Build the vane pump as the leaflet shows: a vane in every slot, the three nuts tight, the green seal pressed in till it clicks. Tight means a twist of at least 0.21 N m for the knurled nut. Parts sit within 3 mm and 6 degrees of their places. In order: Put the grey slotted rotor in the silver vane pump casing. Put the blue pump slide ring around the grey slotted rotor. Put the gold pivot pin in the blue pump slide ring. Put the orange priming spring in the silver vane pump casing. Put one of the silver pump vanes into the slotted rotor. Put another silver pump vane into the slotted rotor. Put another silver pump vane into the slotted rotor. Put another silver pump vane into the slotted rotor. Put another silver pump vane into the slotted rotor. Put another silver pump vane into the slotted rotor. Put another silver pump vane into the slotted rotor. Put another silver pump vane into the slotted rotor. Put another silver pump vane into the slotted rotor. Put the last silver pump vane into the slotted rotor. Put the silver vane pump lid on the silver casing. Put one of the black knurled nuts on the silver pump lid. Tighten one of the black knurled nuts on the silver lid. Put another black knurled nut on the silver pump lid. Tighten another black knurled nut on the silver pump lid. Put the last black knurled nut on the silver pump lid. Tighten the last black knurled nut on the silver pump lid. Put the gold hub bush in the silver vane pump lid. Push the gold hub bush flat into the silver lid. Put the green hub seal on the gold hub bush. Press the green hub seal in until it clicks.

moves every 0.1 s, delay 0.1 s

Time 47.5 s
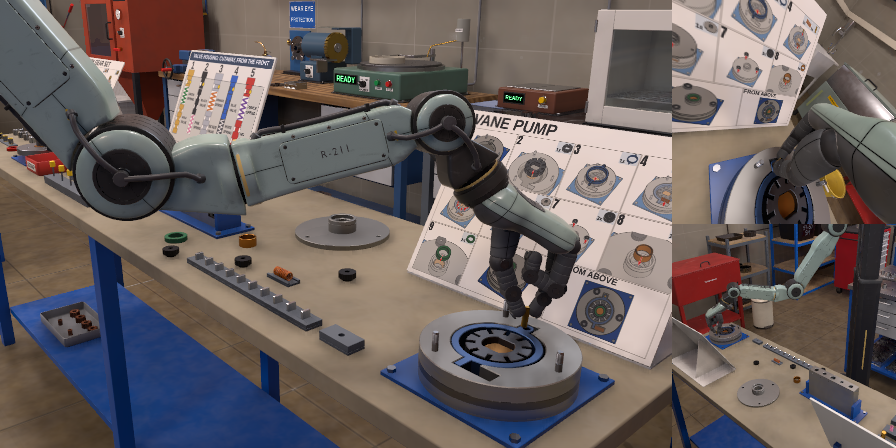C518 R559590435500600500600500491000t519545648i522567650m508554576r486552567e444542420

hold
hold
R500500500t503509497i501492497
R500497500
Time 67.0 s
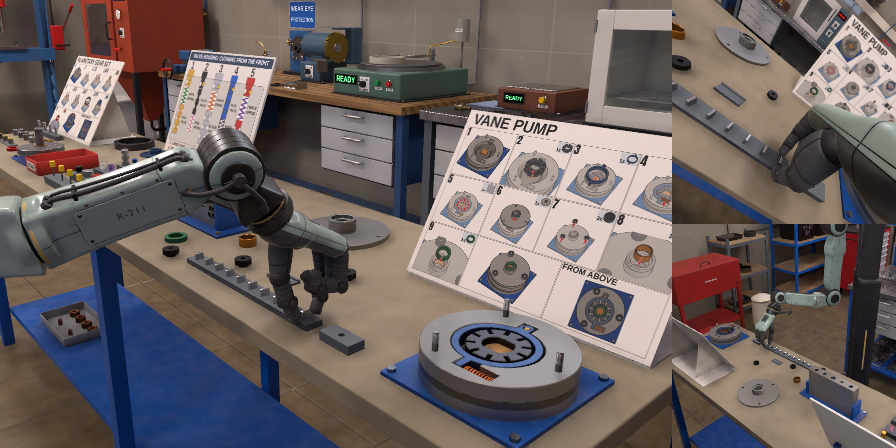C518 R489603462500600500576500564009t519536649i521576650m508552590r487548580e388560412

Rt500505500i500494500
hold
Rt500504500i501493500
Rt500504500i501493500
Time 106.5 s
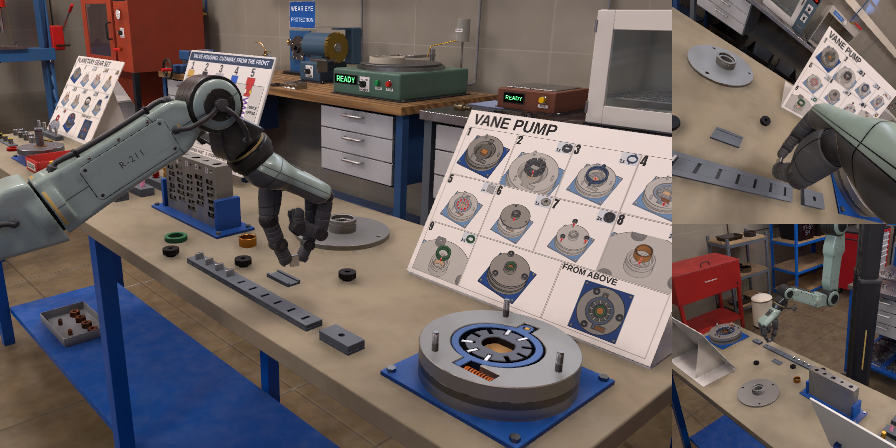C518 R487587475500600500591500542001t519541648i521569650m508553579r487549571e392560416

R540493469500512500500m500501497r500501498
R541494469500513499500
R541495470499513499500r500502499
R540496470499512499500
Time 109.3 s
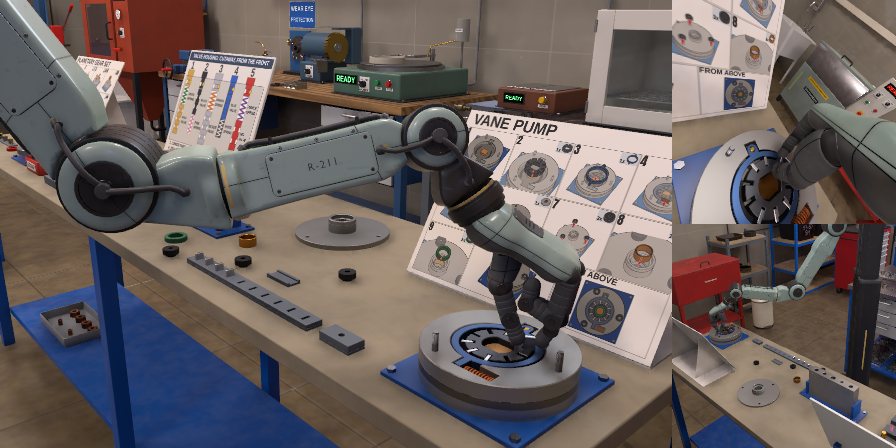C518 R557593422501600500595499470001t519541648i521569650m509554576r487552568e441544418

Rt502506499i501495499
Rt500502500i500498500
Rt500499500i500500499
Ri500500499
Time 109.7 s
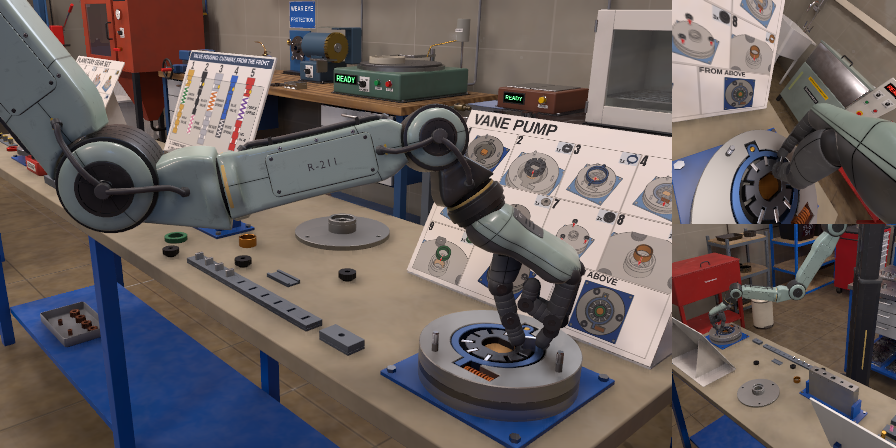C518 R557593421501600500595499470002t520541649i521570651m509554576r487552568e441544418

Rt500499500i500501500
hold
Rt500497500i500503500
Rt500496500i499504500
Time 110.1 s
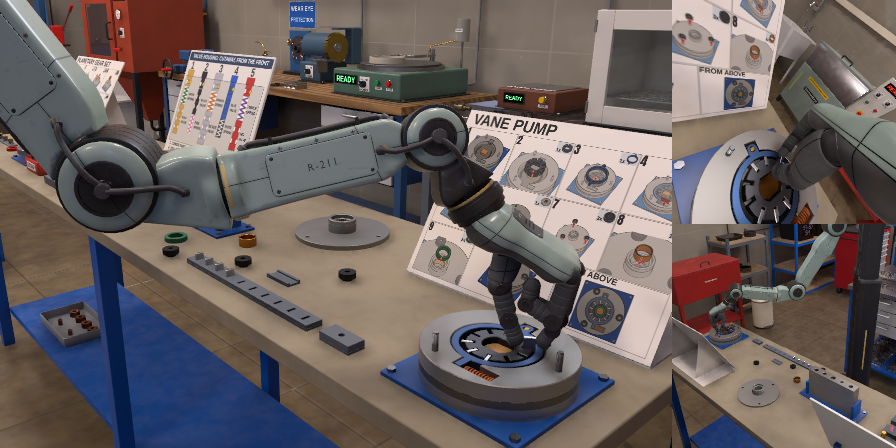C518 R557593421501600500595499470004t519539649i521571651m509554576r487552568e441544418

hold
Rt500499500i499503500
hold
Ri499503500
R499499500
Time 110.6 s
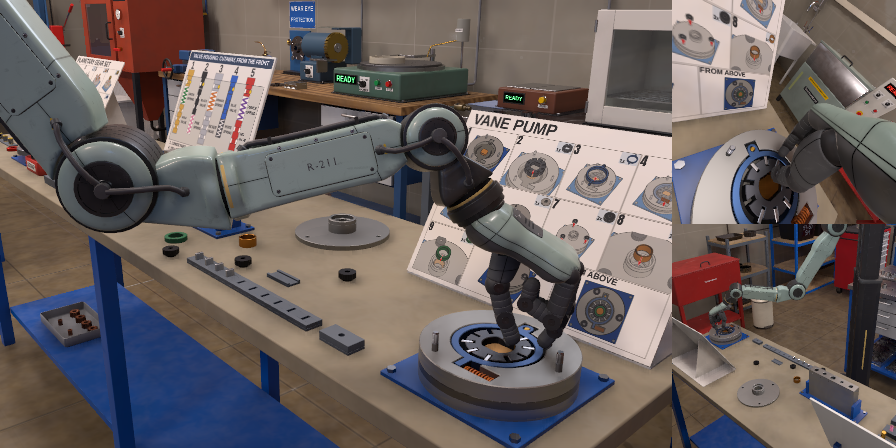C518 R557593422501600500595499470008t519536649i521573650m509554576r487552568e441544418

R497491502500499501500i499504501
R492482507500498501500i500502500m500499503r500499503
R480480516500494500500m500500505r500499506
R469484524500491500500i500499500m500497507r500499506
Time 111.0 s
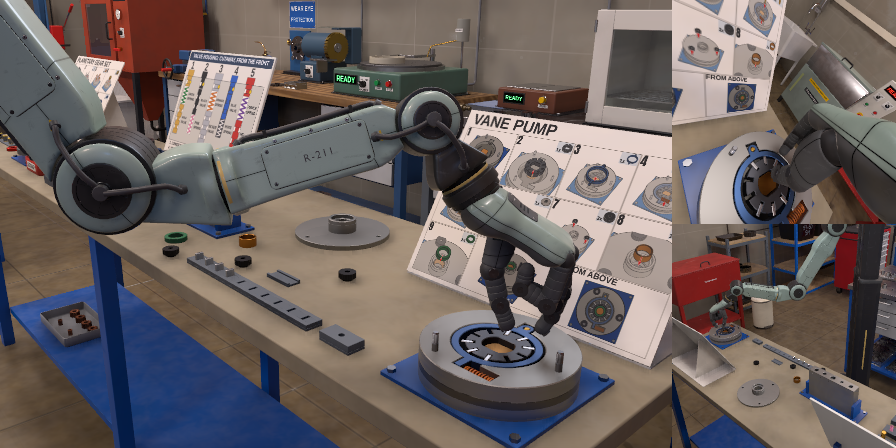C518 R554588424501600500596499473010t519536649i521577650m509553577r487551569e440545418

R462489529500490500500m499500508r500499506
R460493531500489501500r500498505
R460497532501488501500m500501505r500498505
R460498532501488501500m500500503
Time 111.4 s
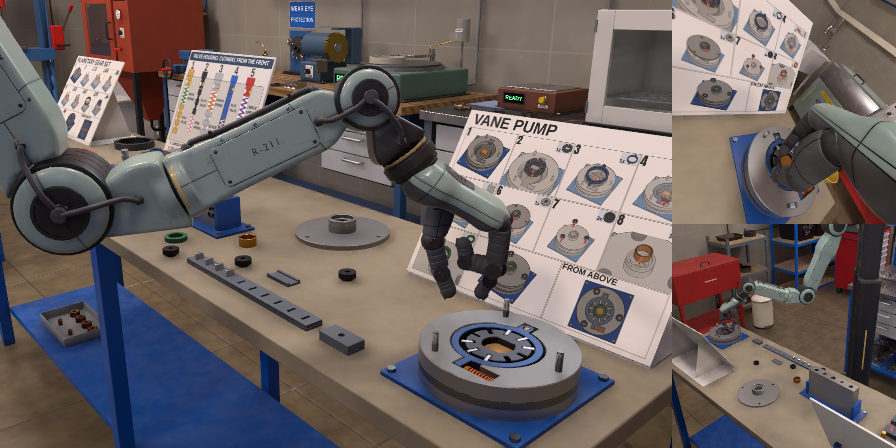C518 R537583437501600500599499488009t519536649i521576650m508552586r487549577e427551420

R459499532500488501500m500500503
R459500532500488501500
R459502532500488501500
R459503532500488501500
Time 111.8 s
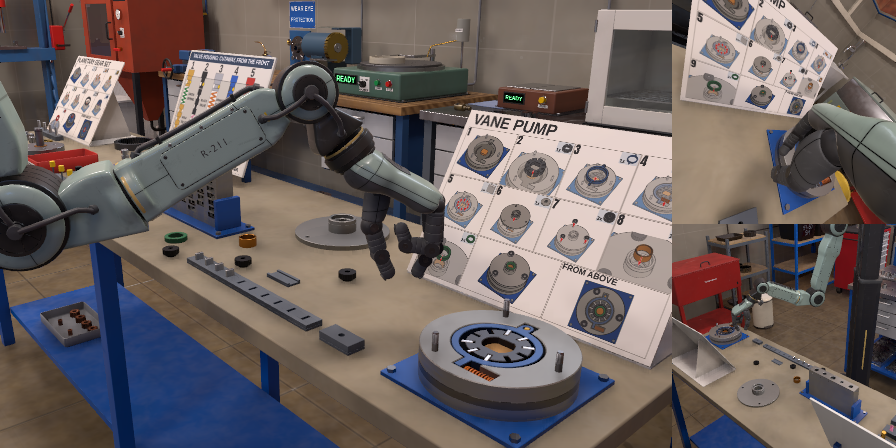C518 R519582451502600500600498506009t519536649i521576650m508552589r487548579e414556420

R459503532501488501500
R460504532501488501500
R460505532500488501500
R459505532500488501500
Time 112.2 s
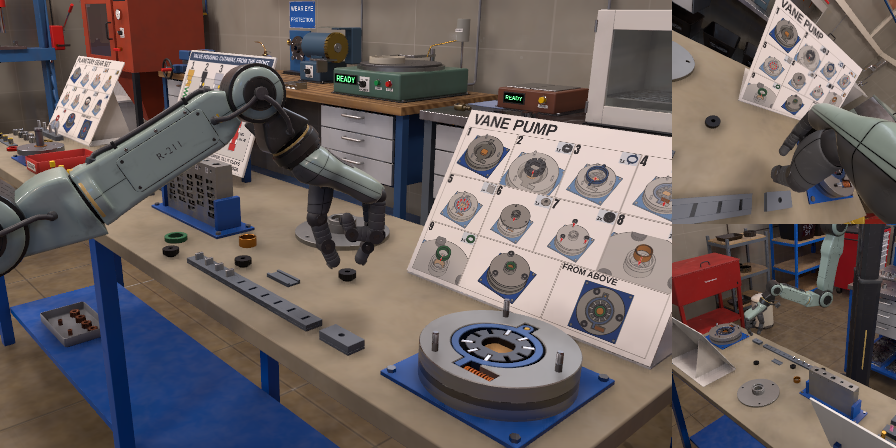C518 R502584465502600500597499524009t519536649i521576650m508552589r487548579e402559419

R459506532501489501500
R460507531501489501500
R460508531500488501500
R460509532501488501500
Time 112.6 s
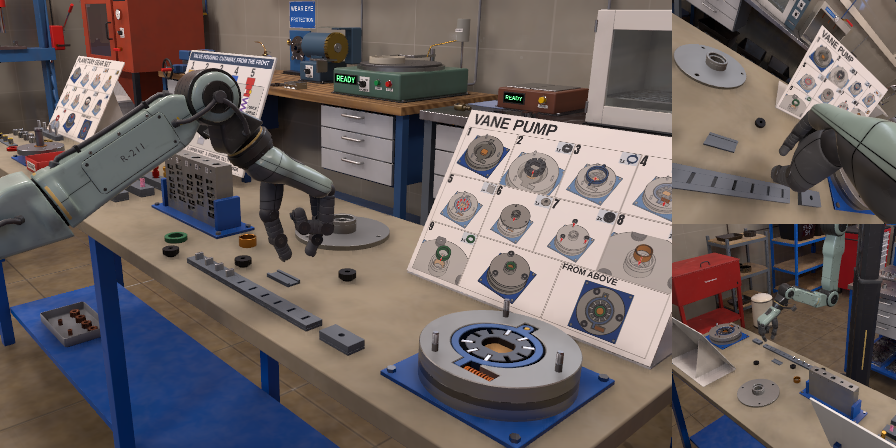C518 R484586479501600500591499541009t519536649i521576650m508552589r487548579e393560416

R460512531501488501500
R461513531500489501500
R462516530500489501500
R465519527501490501500
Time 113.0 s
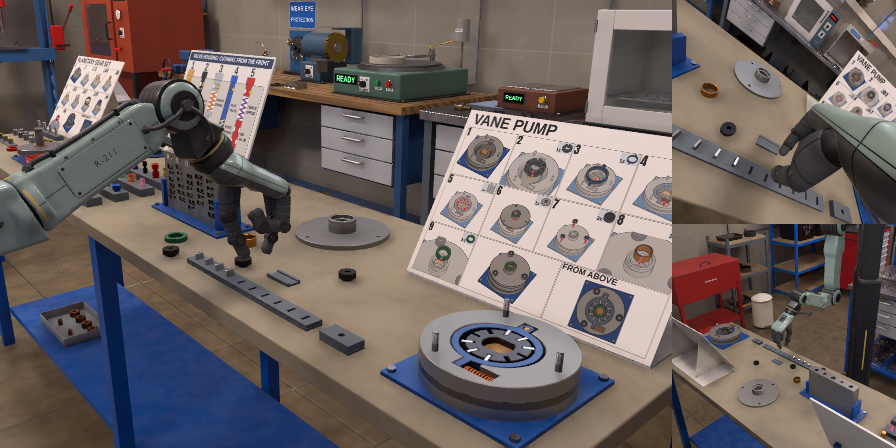C518 R466591493501600499583499556009t519536649i521576650m508552589r487548579e387560413

R473522520501492501500
R484522512501495501500
R493518506
R498513502
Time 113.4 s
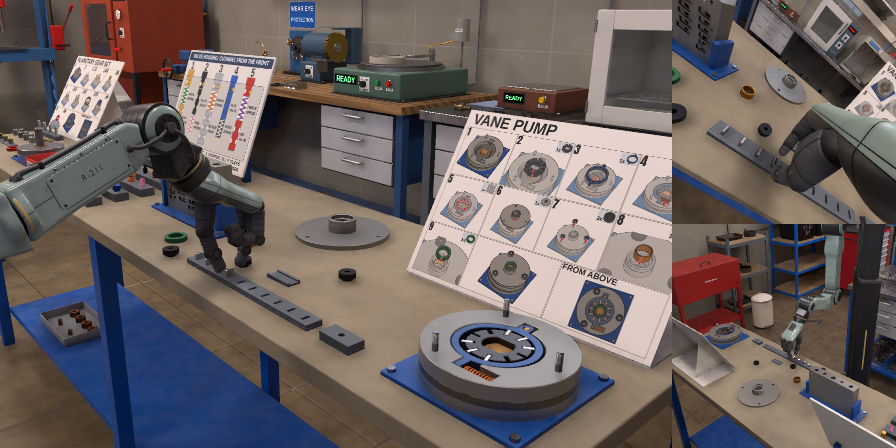C518 R456600500501600499577500564009t519536649i521576650m508552589r487548579e385560410

R499507500
R500502500
hold
R500500500
Rt500502500i500497500
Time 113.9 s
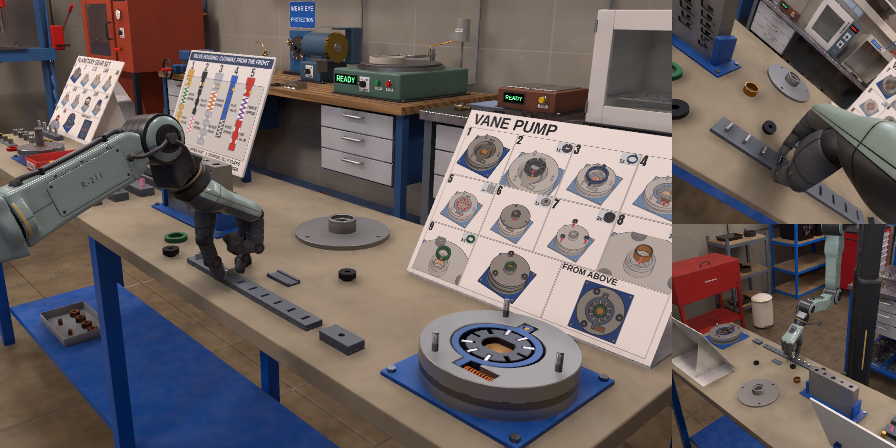C518 R456603501500600500577500564009t519536649i521576650m508552589r487548579e385560410

R500501500t501506500i501494500
Rt500506500i501494500
Rt500505500i501494500
Rt500505500i501493500
R500500500t500503499i500495499
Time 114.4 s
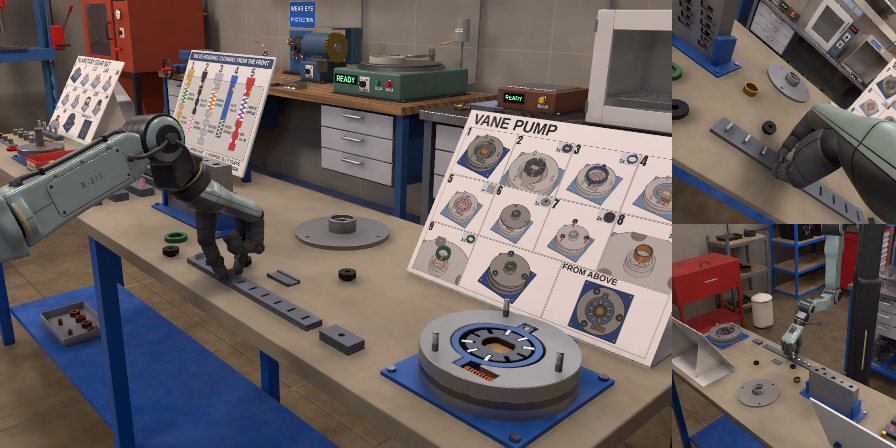C518 R456603501500600500577500564002t519541649i521572651m508552589r487548579e385560409

R500499500t501507498i501492497m500500497r500500497
R500494499t501508497i501492496m500500496r500500496
R502487498500501500500t501511497i502490497
R508482492500506500500m500500496r500500497
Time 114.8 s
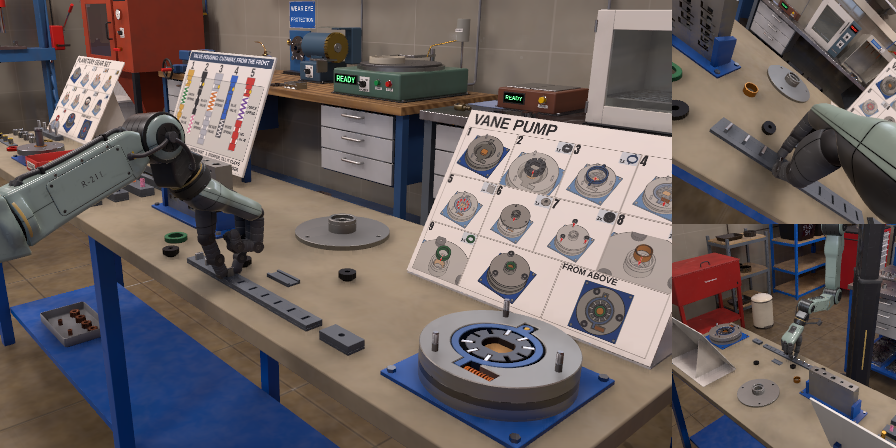C518 R456602500500600500577500564001t519541649i521570651m508552587r487549577e385560410

R515480485500511500500m500500496r500500497
R522482481500515500500
R525485478500517500500m500500496r500501497
R526487476499518500500
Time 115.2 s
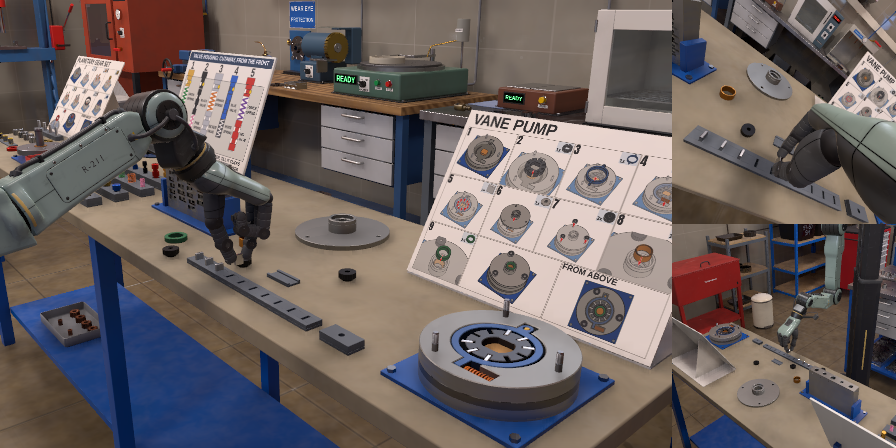C518 R462594495500600501586499551000t519542649i522570651m508553582r487549573e386560411

R526489476499518500500m500500496r500501497
R526491477499519500500
R527492477499519499500m500501497r500501497
R527493476499518499500
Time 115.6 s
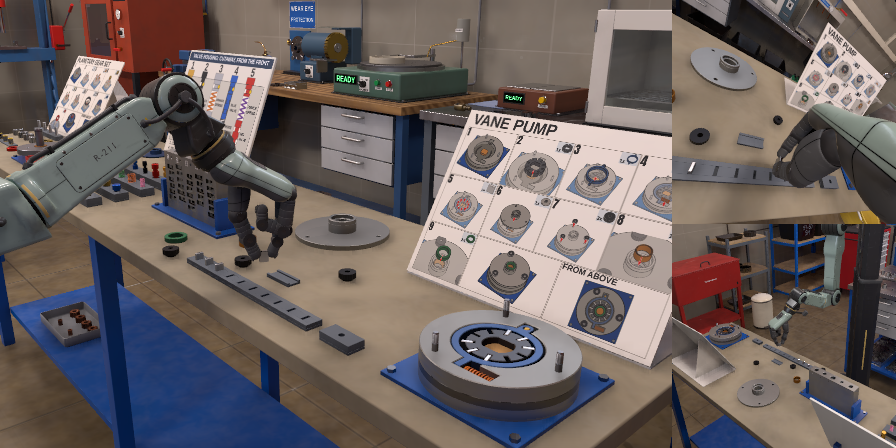C518 R473589484500600501597500525000t519542649i522570651m508553578r487550570e389560414

R526494476499518500500
R526494476499519500500t502509498r500501499
R526495476499519499500
R526495477499518499500
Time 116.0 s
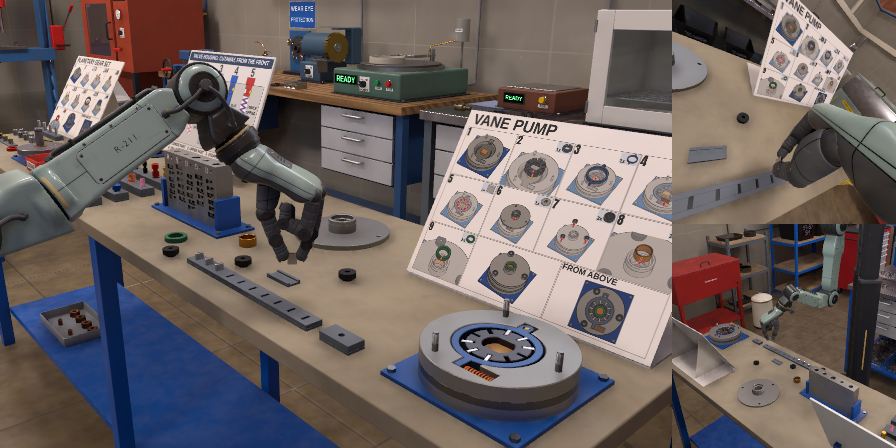C518 R485586473500600500600500497001t519542649i522570651m508554576r487551568e393559418

R526496476499518500500
R527496476499518500500
R526496476499519499500
R526496476499519499500
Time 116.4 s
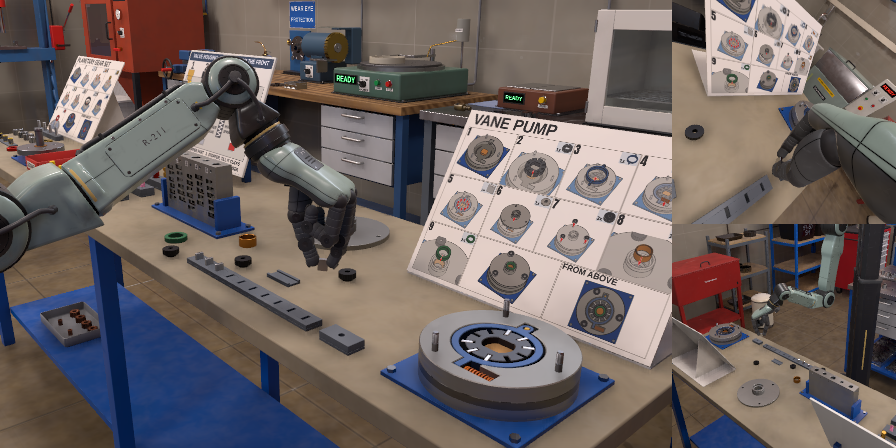C518 R497584463500600500595500470001t520542649i522570651m508554576r487551567e401558422

R526497477500518500500
R526497477500518500500
R526498476499518499500
R526498476499518499500
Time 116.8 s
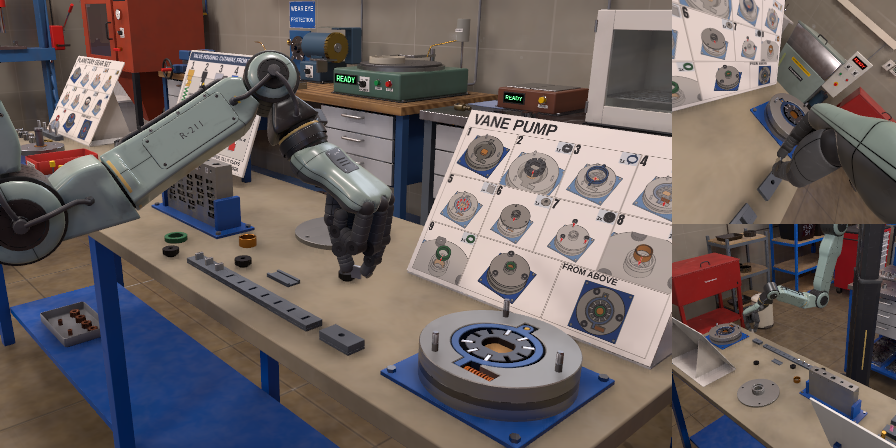C518 R508583452500600501583501444001t520542649i522570651m508554576r487551567e411556425

R525498477499518500500
R525499477499518500500
R526500476499518500500
R526500476500518500500
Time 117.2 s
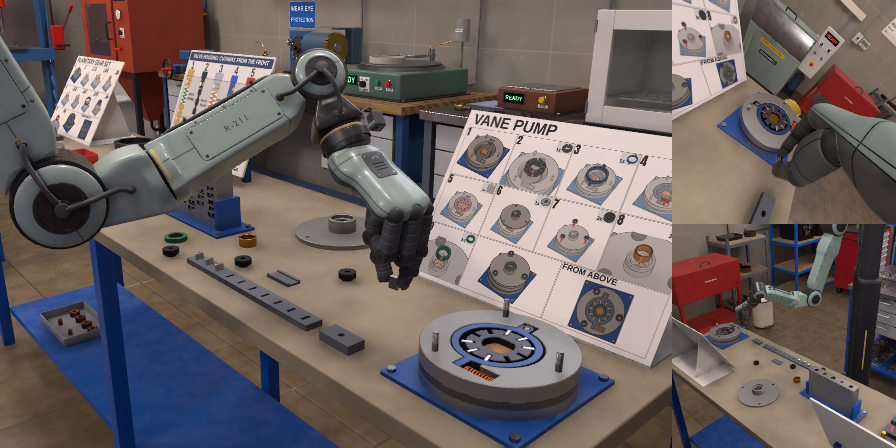C518 R519582441500600500564500423001t520542649i522570651m508554576r487551567e422552428

R525500476500518499500
R525501477499518499500
R525502477499518500500
R526503476500518500500
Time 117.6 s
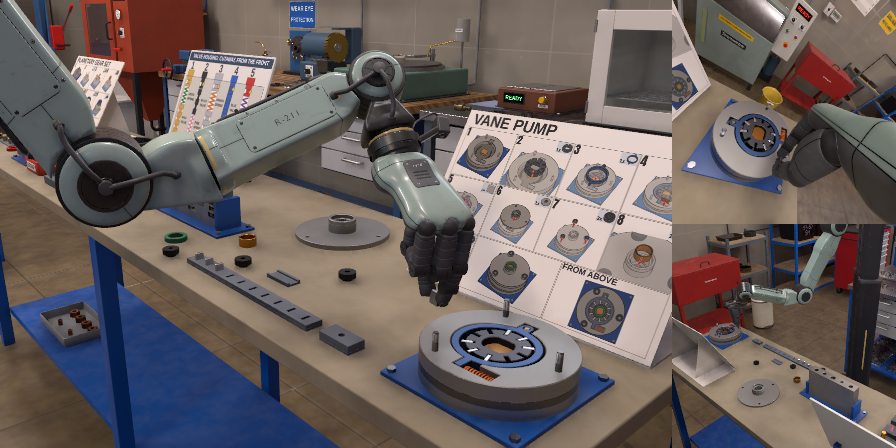C518 R531583431500600500540500408001t520542649i522570651m508554576r487551567e436546429

R526505476500518499500
R524507478500517499500t503510497
R522509480500515500500
R516512485500511500500
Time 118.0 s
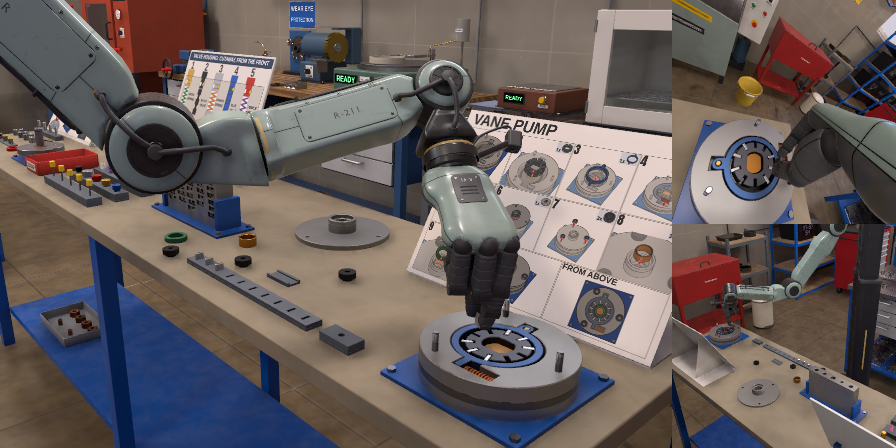C518 R542585420500600500513500401001t520542649i522570651m508554576r487551567e451536429

R510513491500507499500
R504508495499504499500
R501502499
hold
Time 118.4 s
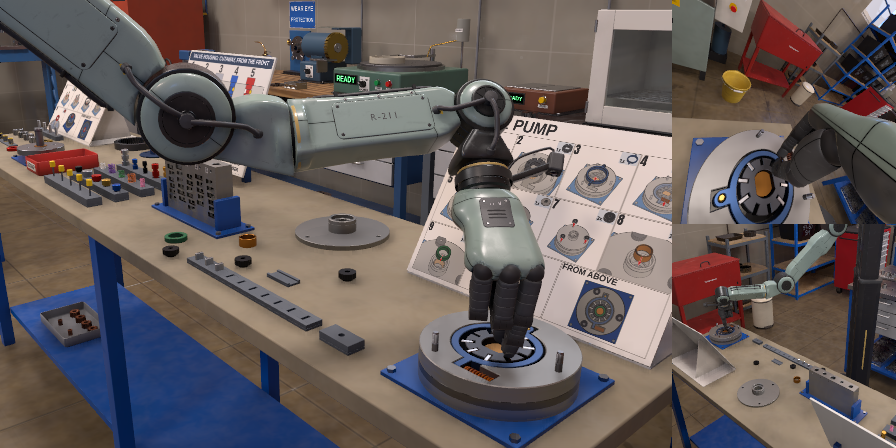C518 R547590415500600500500500400001t521542649i522570651m508554576r487551567e459529428

hold
R502503500501499500500
R503506499501498500500
R503506499
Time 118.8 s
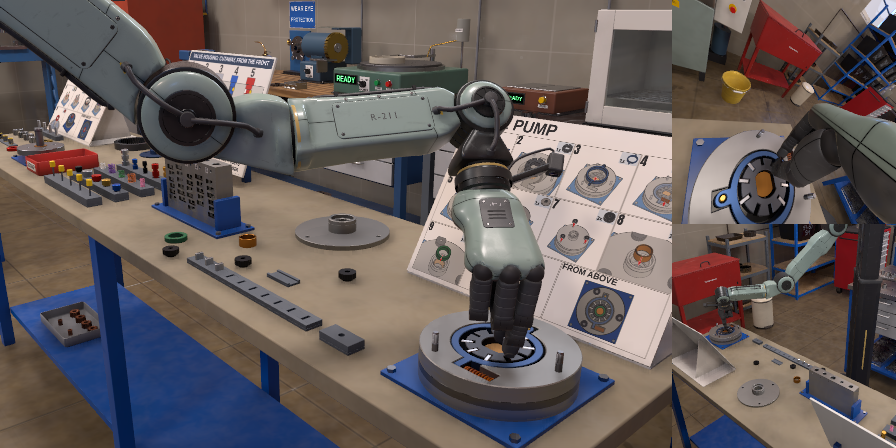C518 R548591415500600500501500400001t521542649i522570651m508554576r487551567e459528428

R501505500
R500503500
hold
hold
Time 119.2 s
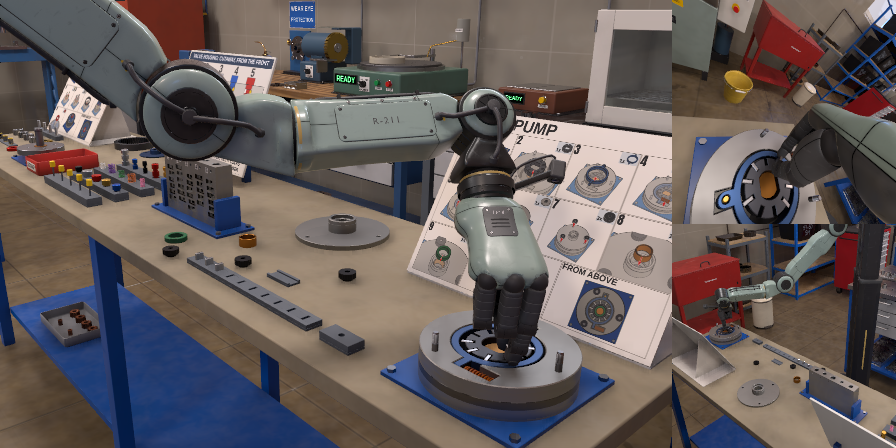C518 R548593415500600500502500400001t521542649i522570651m508554576r487551567e460528428

hold
Rt500505499i500495499
Rt500499500i500499500
Ri500501500
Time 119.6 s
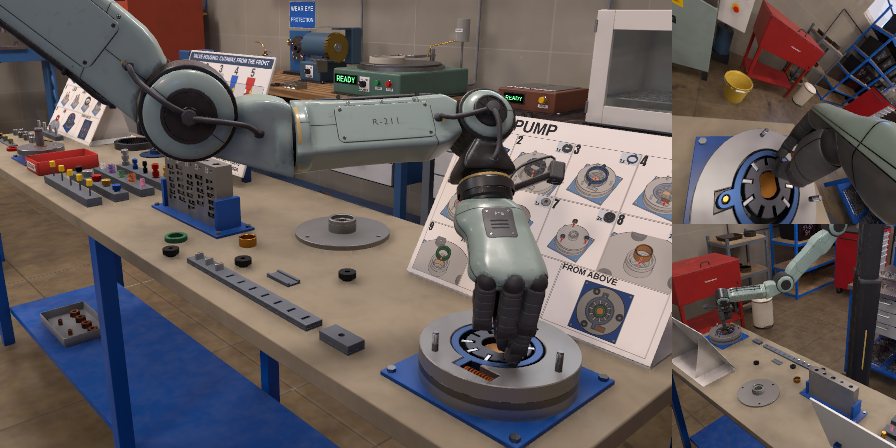C518 R548593415500600500502500400001t521542649i522570651m508554576r487551567e459528428

hold
Rt500499500i500501500
Ri500501500
Rt500495499i499505499m500500501r500500501
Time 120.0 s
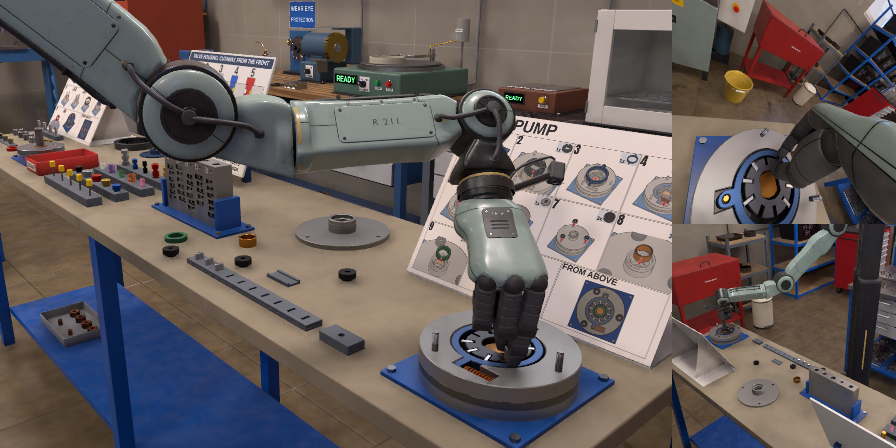C518 R548593415500600500502500400003t520540649i522572651m508554576r487551567e459528428

Rt500495500i499507499m500499506r500498506
Ri499507499m500499505r500499506
Rt499499500i499506499m500499509r500499506
R498495501500499500500r500499506
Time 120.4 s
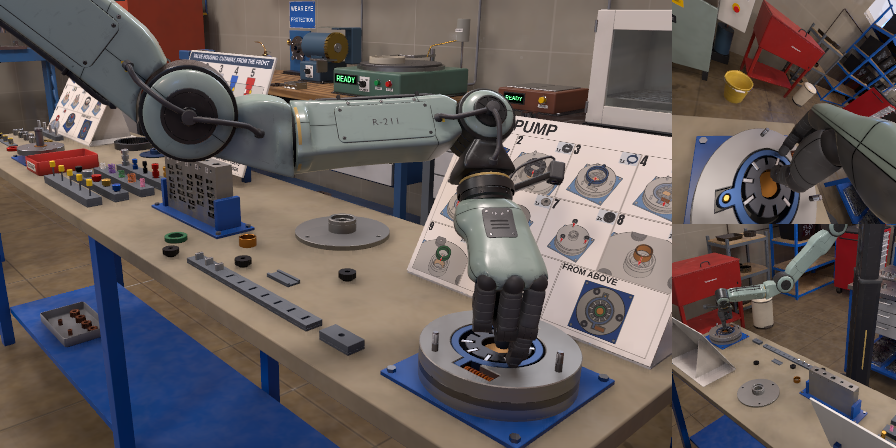C518 R548593415500600500502500400009t520535649i521575650m508553581r487550572e459528428

R495486504500497500500i499502500m500500506r500499505
R489482510500493500500i500498501r500499504
R482484517500488500500i500497501m500500503
R476488521500485500500
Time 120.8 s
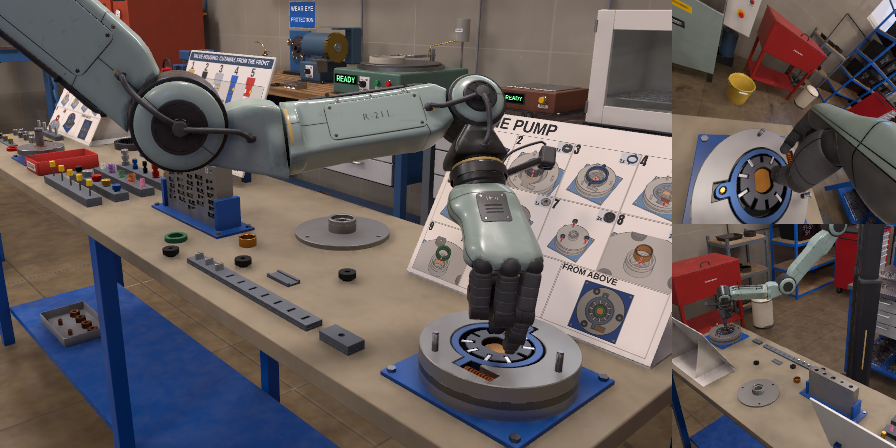C518 R546588417501600501508500400011t520536649i520580650m508552588r487549578e455532428

R473491524500483501500i500498500r500500501
R472494526499482501500
R472497527500481500500
R472498526500481500500
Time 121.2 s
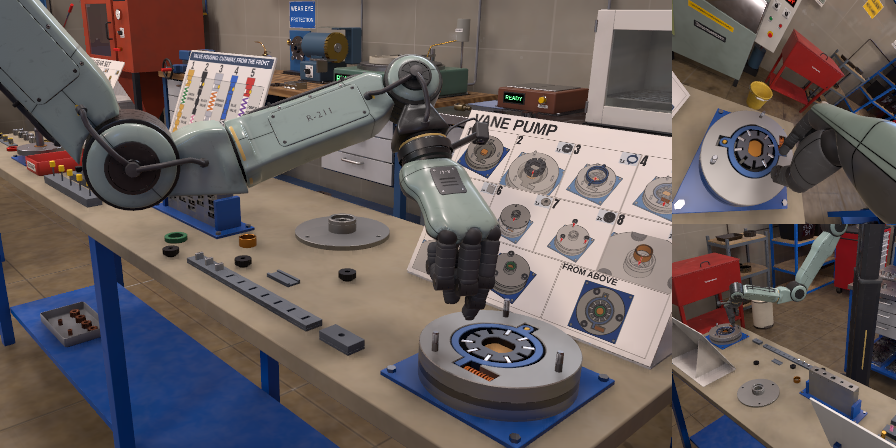C518 R535583428500600500533500405009t520536649i521577650m508552590r487549580e440543429

R471498526500482501500
R472499526500482501500
R472500526500481500500
R472500527500481501500
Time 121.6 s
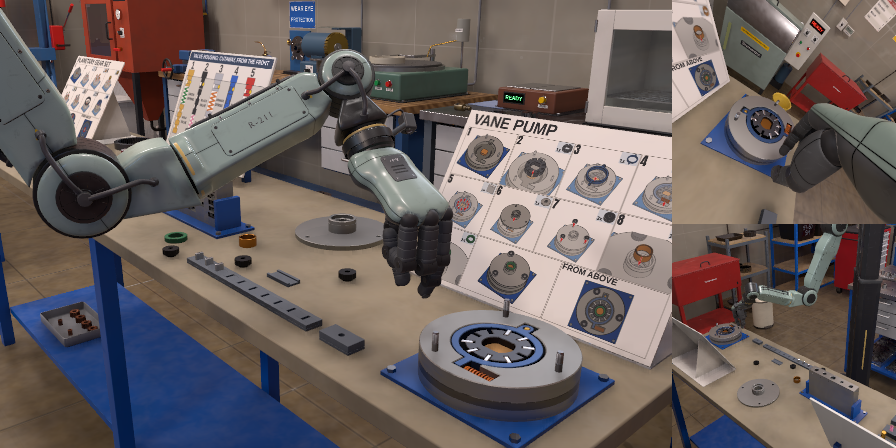C518 R522582440501600500558499419009t520536649i521577650m508552590r487549580e426551429

R472500526501482501500
R472501526501482500500
R472502526500482500500
R472502526500482501500
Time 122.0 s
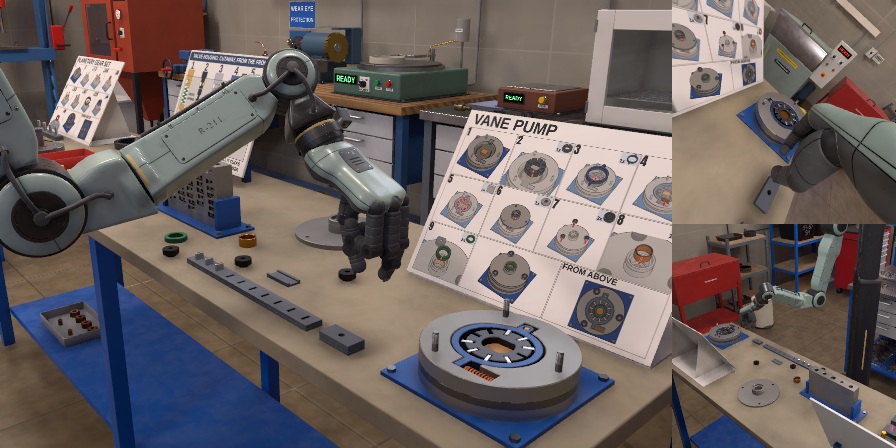C518 R510582451501600500579499439009t520536649i521577650m508552590r487549580e413555427

R472503526501482501500
R472503526501481501500
R472503526501481501500
R473503526501482500500
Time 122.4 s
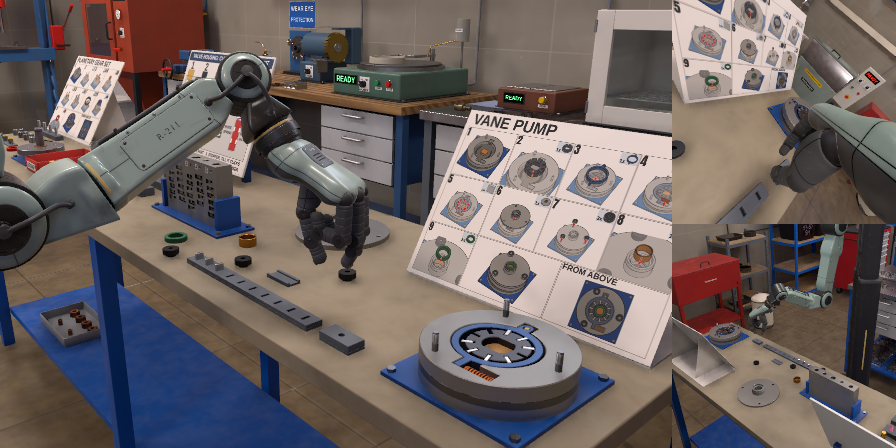C518 R497583463500600500593500464009t520536649i521577650m508552590r487549580e402558423

R472504526500482500500
R472505526500482501500
R472505526501482501500
R473505526501481501500
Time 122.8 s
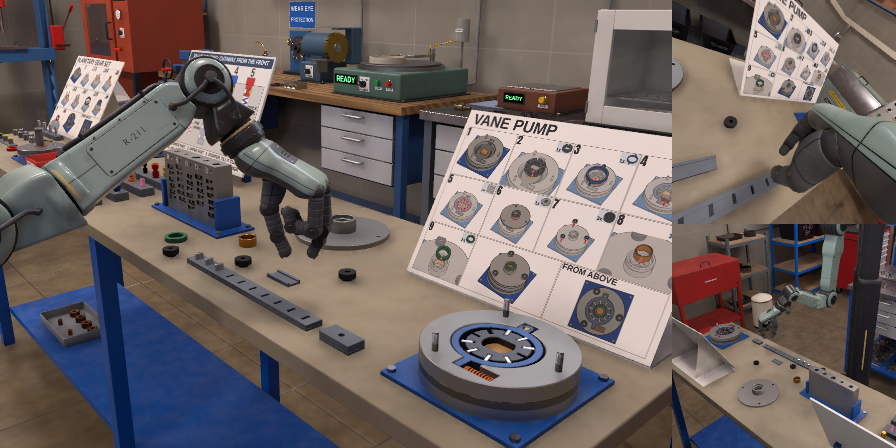C518 R485585475500600499600499491009t520536649i521577650m508552590r487549580e395559420

R473506526501481500500
R472507526501482500500
R471508526501482501500
R472508526501481501500
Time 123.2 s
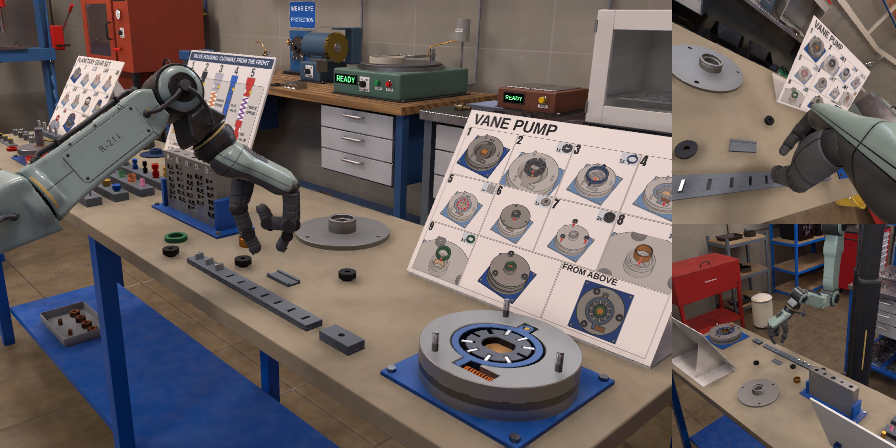C518 R472587487501600499598499520009t520536649i521577650m508552590r487549580e390560416

R473509526501481501500
R473512526501482501500
R473514526501482501500
R475516524501483501500
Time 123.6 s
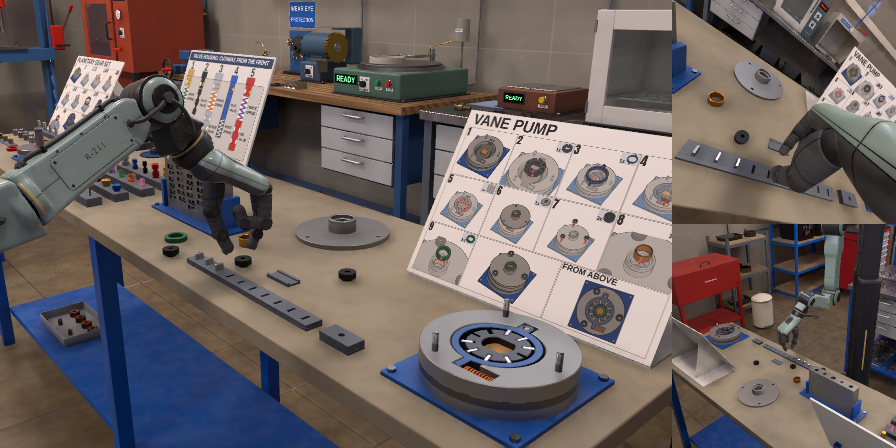C518 R460592498501600500588500547009t520536649i521577650m508552590r487549580e388560413

R480520519500487500500
R487521512501492500500
R495518505501496501500
R499513501
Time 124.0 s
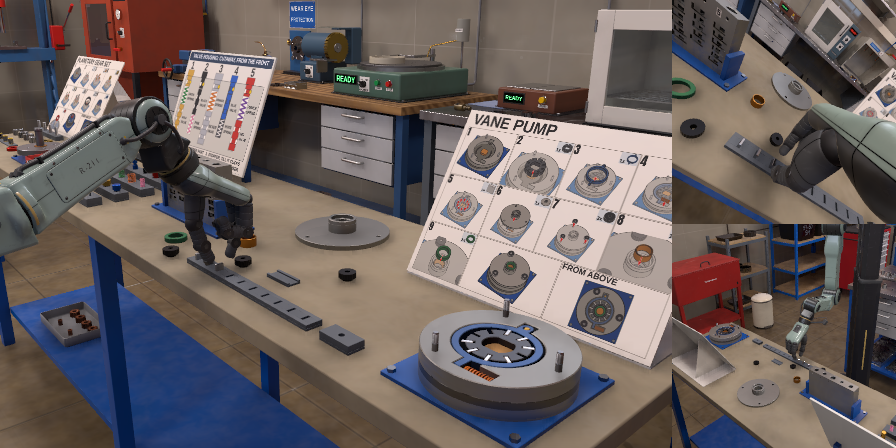C518 R451600507501600500577500564009t520536649i521577650m508552590r487549580e387560412

R500506500
hold
hold
R501501500t500502500i500497500
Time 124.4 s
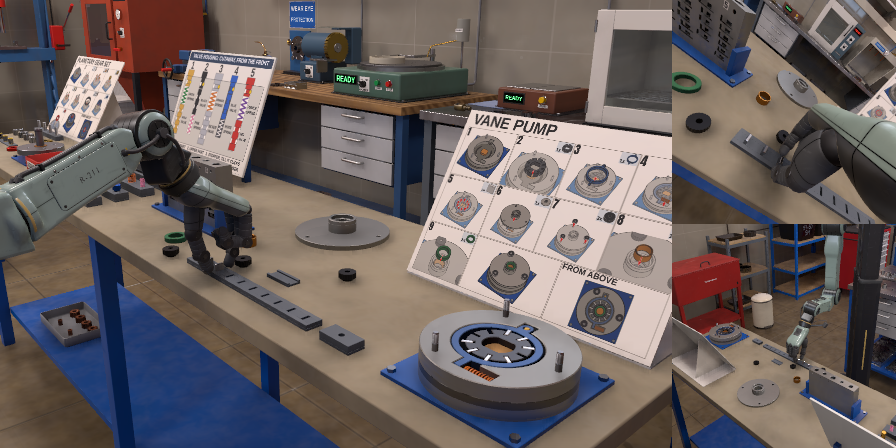C518 R450603507500600500576500565009t520536649i521577650m508552590r487549580e387560411

Rt500505500i501494500
hold
R500499500t500505500i501494500
Rt500505500i501493500
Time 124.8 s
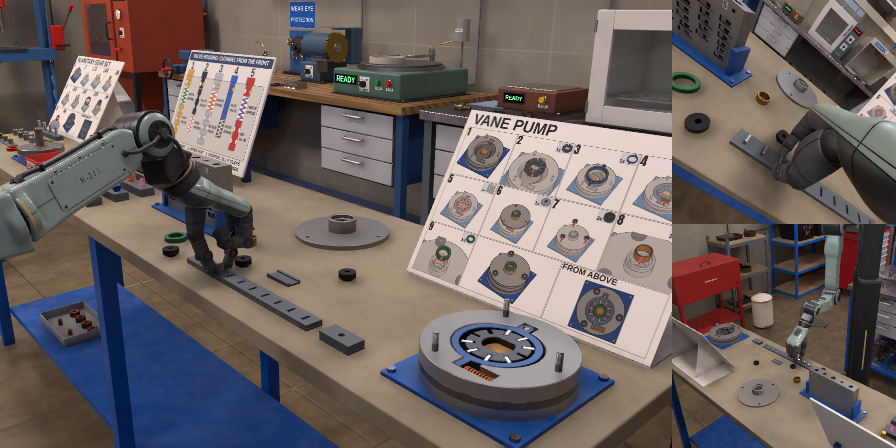C518 R451603507500600500576500565003t520540649i521573651m508552590r487549580e387560412

R499498500t500502500i500495500
R500494500t500503499i500495498m500500499r500500499
R502488498t501507497i501492496m500500496r500500496
R510482492500497500500t501508497
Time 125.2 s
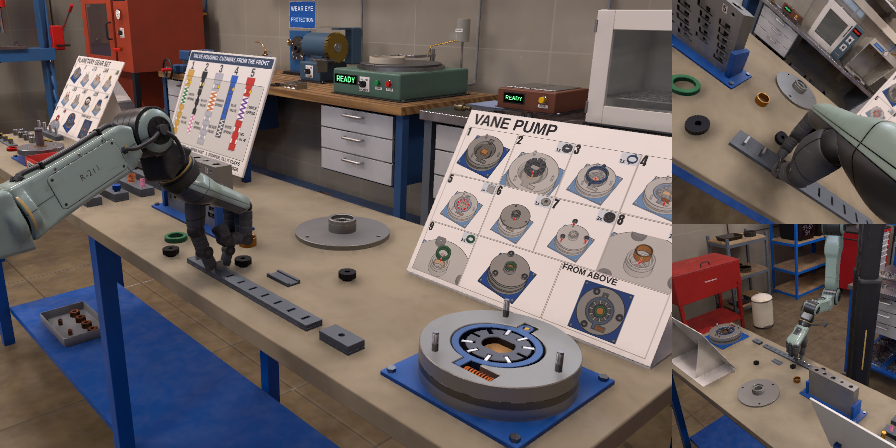C518 R451601507500600500576500565001t519540649i521570651m508552589r487549579e387560412

R520478485500494500500t501510498i501492498m500500496r500500496
R530479478500492500500m500500496r500500497
R536482473500491500500t501509498m500500496r500500497
R539485470499490500500i502491497m500500496r500500497
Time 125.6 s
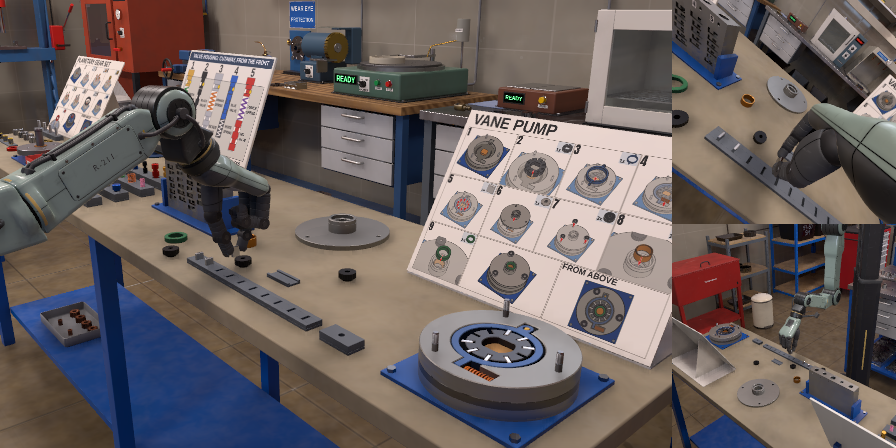C518 R461592499500600501570500572000t519542649i521570651m508552584r487549574e388560413

R540488470499489500500m500500496r500501497
R540490470500489500500
R541491469500490500500m500500496r500501497
R541492469499490500500
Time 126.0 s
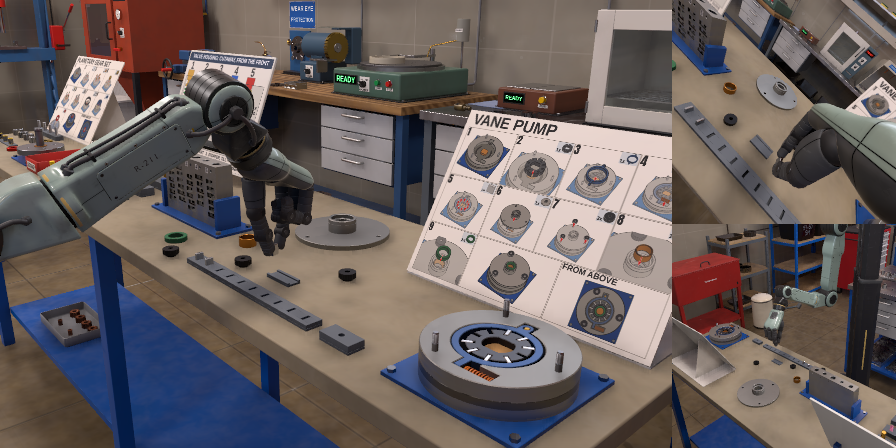C518 R478587486500600501557499582000t519542649i522570650m508552579r487550571e394559417

R541493469499489500500m500501497r500501497
R541494469499489499500
R541495469499490499500
R541496469499490500500
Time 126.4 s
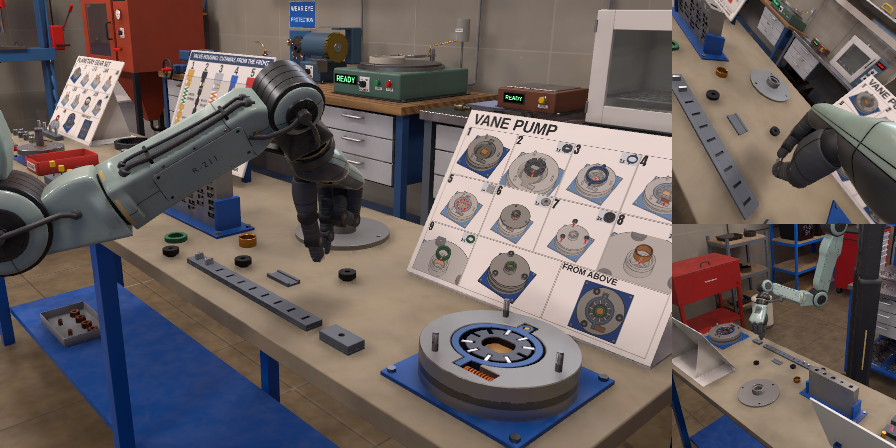C518 R497584472500600500542500591001t519542649i522570650m508553576r487551568e409557419

R541496469499489500500
R541497469499489500500
R541498469500489500500
R541499469500490500500
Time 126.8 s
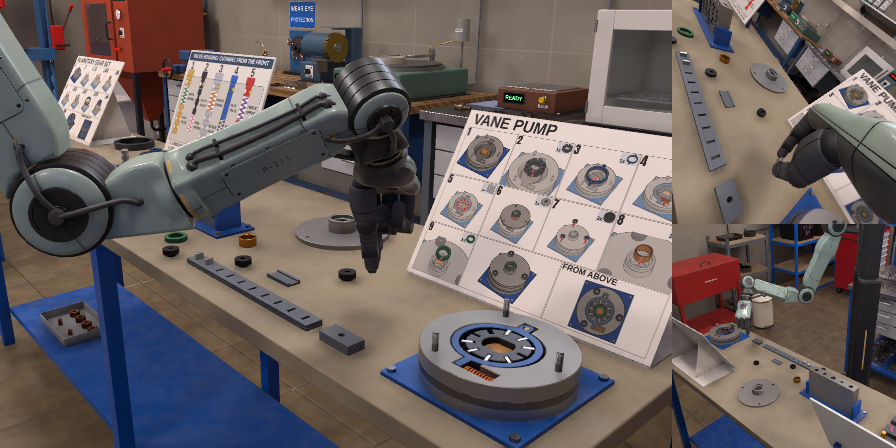C518 R515583458500600500526500597001t519542649i522570650m508553576r487551568e428551418

R540500469499490500500
R537502472499490499500
R534503474500491499500
R529504477500492499500
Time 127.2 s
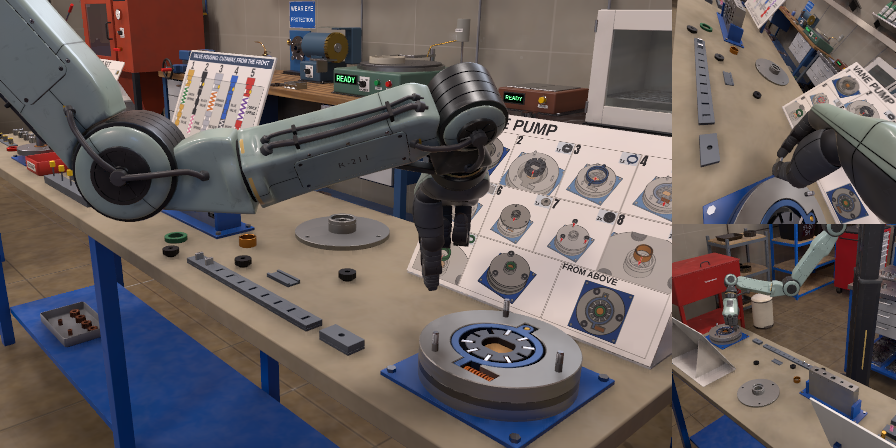C518 R532583445500600500510500600001t519542649i522570650m508553576r487551568e448540413

R525506481499494499500
R522508484499495499500
R519508485499495499500
R514511489500496499500
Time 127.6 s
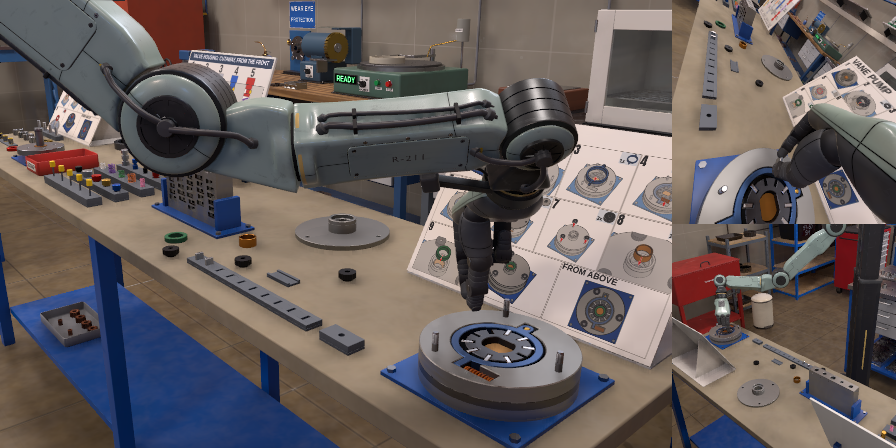C518 R543587436500600500500500600001t519542649i522570650m508553576r487551568e461527409

R509512493500498500500t502509498m500501500r500501500
R504507497
hold
R500500500
